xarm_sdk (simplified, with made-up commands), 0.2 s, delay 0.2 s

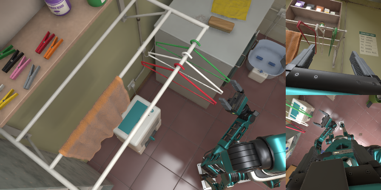R 281 39 1434, 0 0 -100, 0 -100 0, 94. L 344 146 1075, 50 50 71, 71 -71 0, 94. Camera 24 530 2088, 35 -1 -94, -19 -98 -7
right.set_servo_cartesian([281.2, 38.9, 1434.3, -179.9, -0.1, -0.1])
right.set_gripper_position(850)
left.set_servo_cartesian([344.5, 146.1, 1075.3, -0.2, -45.0, -134.7])
left.set_gripper_position(849)

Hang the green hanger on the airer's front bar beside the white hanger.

finish()
